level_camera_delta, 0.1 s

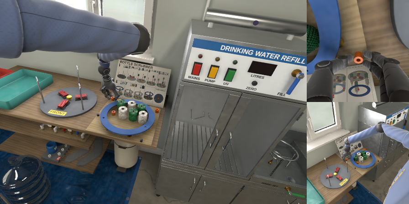R -230 723 1056, 13 97 22, -87 1 50, 29, tips 0 -27 177, 15 25 178, -15 25 178. Base. Camera 760, 7 57 82, 99 -11 0

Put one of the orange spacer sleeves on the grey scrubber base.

R500500500500500500494t500505500i500495500m500496500 B500500500
